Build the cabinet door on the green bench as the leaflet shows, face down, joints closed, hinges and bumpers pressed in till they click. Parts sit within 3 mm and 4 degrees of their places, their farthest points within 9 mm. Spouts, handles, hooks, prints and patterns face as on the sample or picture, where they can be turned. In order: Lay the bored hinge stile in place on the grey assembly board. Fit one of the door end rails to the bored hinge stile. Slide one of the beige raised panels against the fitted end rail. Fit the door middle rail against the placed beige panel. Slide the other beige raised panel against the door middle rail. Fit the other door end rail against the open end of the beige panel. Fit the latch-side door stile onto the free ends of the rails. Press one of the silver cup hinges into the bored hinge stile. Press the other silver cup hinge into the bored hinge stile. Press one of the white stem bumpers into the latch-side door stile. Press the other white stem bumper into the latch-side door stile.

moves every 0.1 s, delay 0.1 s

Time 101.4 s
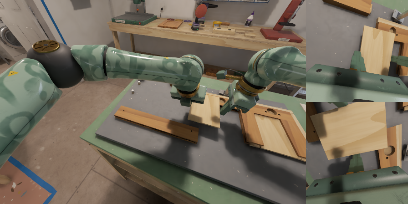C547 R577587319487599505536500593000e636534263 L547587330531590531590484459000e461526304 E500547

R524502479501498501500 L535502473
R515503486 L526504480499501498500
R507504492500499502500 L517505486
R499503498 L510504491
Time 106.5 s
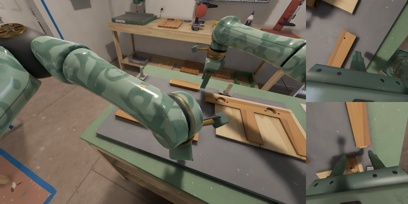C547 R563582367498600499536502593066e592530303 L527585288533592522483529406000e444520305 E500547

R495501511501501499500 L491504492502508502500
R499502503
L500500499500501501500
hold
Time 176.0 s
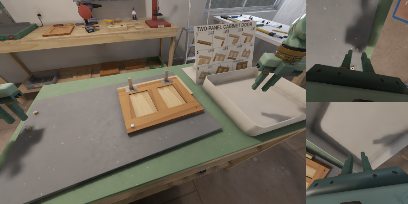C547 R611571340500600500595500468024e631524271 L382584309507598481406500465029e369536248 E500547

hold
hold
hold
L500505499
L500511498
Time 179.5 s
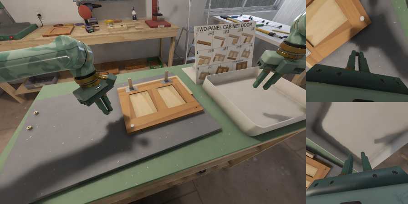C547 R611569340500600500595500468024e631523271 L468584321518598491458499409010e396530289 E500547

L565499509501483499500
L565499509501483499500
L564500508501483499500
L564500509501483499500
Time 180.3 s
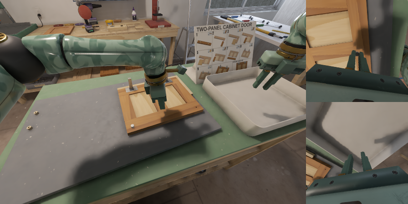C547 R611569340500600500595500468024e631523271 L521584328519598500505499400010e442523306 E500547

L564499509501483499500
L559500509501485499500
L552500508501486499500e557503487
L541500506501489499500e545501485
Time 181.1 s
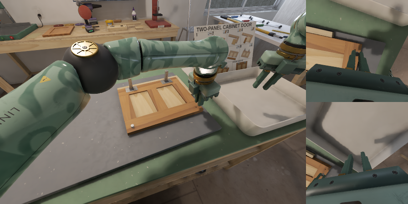C547 R611569340500600500595500468024e631523271 L553585333519598507534500406010e477525299 E500547

L499503500
hold
hold
hold
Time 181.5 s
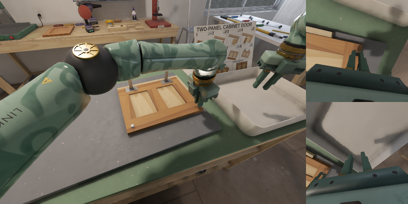C547 R611569340500600500595500468024e631523271 L553586333520598507534500406010e476526299 E500547

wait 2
L500505502
L499511504
L500513503
L500510501
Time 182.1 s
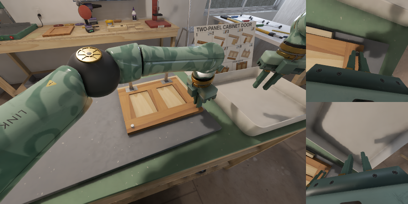C547 R611569340500600500595500468024e631523271 L553589334519598507535500406010e477528299 E500547

L500505499
hold
hold
hold
L500502500
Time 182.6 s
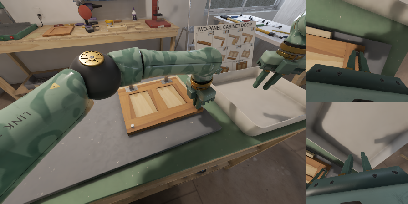C547 R611569340500600500595500468024e631523271 L553591334520598507534500406010e477529300 E500547

L500506500
L500508500
L500510499
L500513499
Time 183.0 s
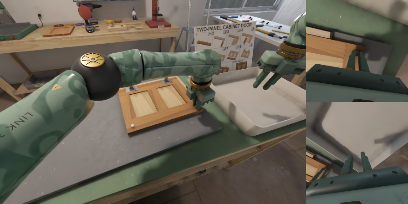C547 R611569340500600500595500468024e631523271 L553592335520598508535501406010e477530300 E500547

L500515500
hold
hold
L500511500
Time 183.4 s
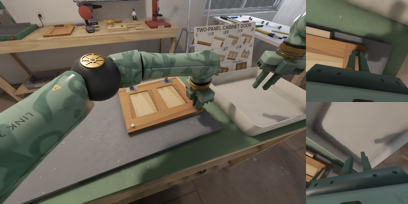C547 R611569340500600500595500468024e631523272 L553592335521598508535501406010e477531301 E500547

L500507500
L500503501
L500499501
hold
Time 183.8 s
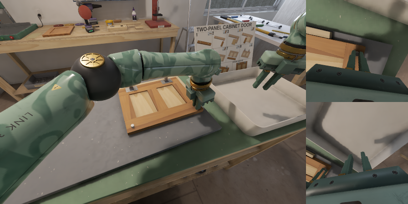C547 R611569340500600500595500468024e631523271 L553592334520598507534500406010e477530300 E500547

hold
hold
hold
L499499500500500500511
hold
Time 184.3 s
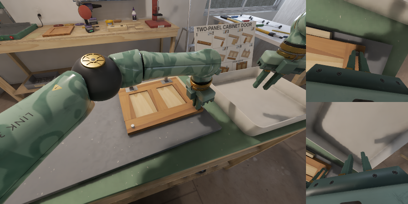C547 R611569340500600500595500468024e631523271 L553592335520598507534500406022e477530300 E500547

hold
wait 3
L500498500
L499491500
L496482500
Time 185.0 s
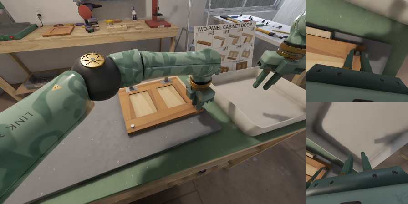C547 R611569340500600500595500468024e631523271 L553591335520598507534500406021e477530300 E500547

L484471501499500501500
L469464503499500503519e473471505
L452469505499500504500
L440479507498500504500
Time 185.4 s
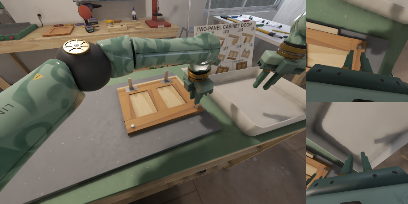C547 R611569340499600500595500468024e631523271 L544579336517598507534501406040e466520302 E500547

L435485507497500505500
L434487508498500505500
L435487507498500505500
L434487507498500505500
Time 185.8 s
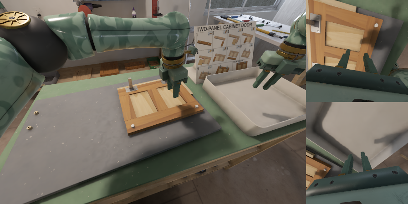C547 R611569340499600500595500468024e631523271 L518573339511599505534501406040e444515304 E500547

L433487507497500506500e455489493
L434488507497500506500e458488490
L437488507498500505500
L442489506498500505500
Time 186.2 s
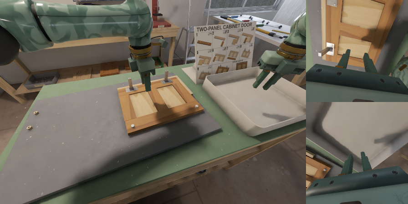C547 R611569340499600500595500468024e631523271 L491568342505600502534500406040e426511300 E500547

L455492505
L471495503499500503500
L486497501
hold
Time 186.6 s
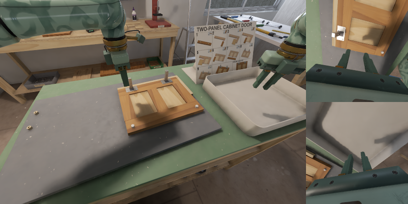C547 R611569340500600500595500468024e631523271 L475565343500600500534500406040e419510297 E500547

hold
hold
hold
hold
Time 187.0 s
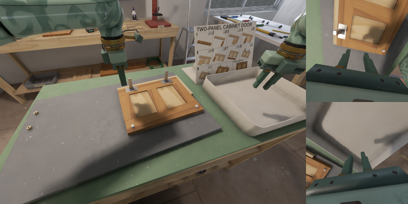C547 R611569340500600500595500468024e631523271 L475565343500600500534500406040e419510297 E500547

hold
hold
hold
hold
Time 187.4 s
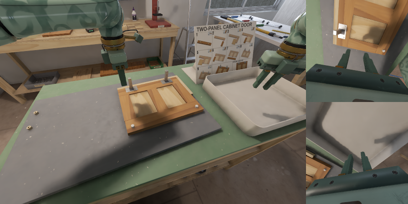C547 R611569340500600500595500468024e631523271 L475565343500600500534500406040e419510297 E500547

done
